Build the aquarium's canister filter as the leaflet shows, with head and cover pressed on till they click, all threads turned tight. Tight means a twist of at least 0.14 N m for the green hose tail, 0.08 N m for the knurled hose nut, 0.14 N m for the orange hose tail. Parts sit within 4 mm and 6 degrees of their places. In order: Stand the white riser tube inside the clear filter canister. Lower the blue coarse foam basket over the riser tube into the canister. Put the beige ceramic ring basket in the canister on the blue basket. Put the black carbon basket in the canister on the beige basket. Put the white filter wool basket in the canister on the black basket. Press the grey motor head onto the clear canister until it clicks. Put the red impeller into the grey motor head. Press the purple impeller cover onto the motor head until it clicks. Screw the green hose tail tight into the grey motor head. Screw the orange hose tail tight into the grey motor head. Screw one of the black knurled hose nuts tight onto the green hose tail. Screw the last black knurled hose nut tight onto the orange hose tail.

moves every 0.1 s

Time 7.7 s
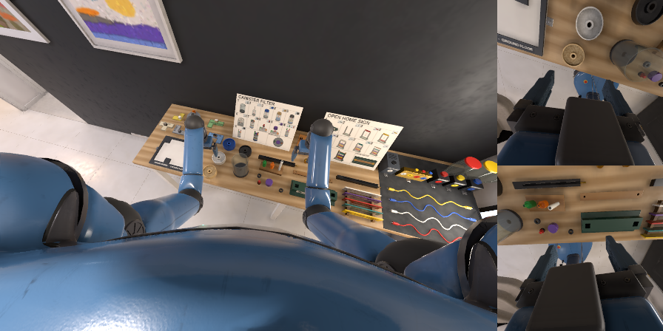C562 R566677352500600500599500488094e558643276 L443690369500600500599500488094e446643290

R500500500500500500460
R505502496500499500460 L494502501
R513504491500497500460 L484506504
R525509483500494500500 L478509506
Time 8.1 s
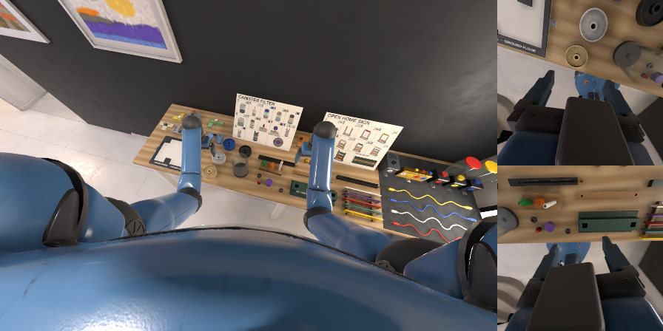C562 R569678350500600500599500490081e559644275 L440691369500600500599500488094e445643290

R536513476500492500460 L477509507
R544516471500491500465 L484506504
R547517469500490500500 L493502501
R548517468500489500500
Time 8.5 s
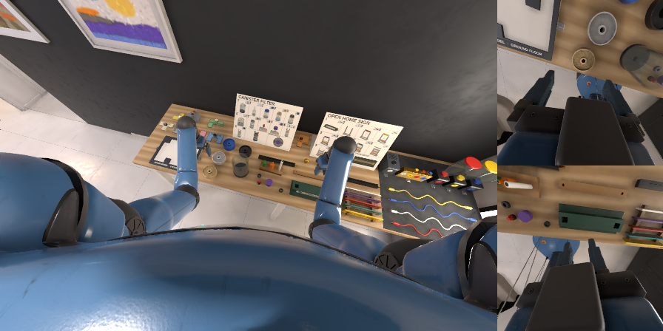C562 R590685337499600500600501506032e563647265 L433694371500600500599500488094e443642292

R548517468500489499500
R548517468500489499500
R548517469500489499500
R547517469500490499500
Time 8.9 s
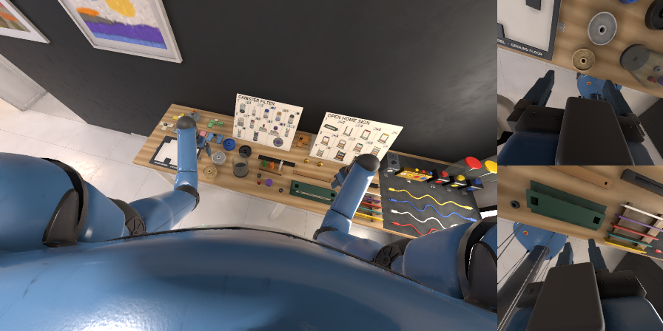C562 R611693323499600501597501522032e566648259 L433694371500600500599500488094e443642292

R547517469499490499500 L500500500
R548517469499489499500
R549517469500489499500
R548517469500490499500
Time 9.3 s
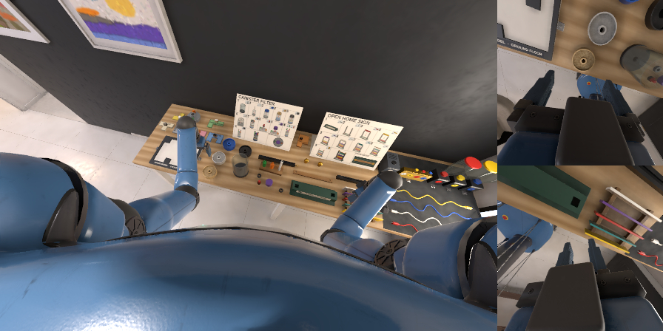C562 R632701309499600500593500538032e571647257 L433694371500600500599500488094e443642292

R546516470500490499500
R538513475500492499500
R528509483500494499500
R516505490499496500500
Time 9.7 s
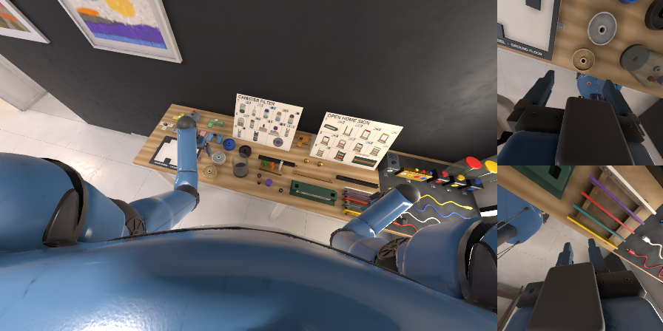C562 R646706300500600500588500548032e578646257 L433694371500600500599500488094e443642292

R507501497
hold
hold
hold
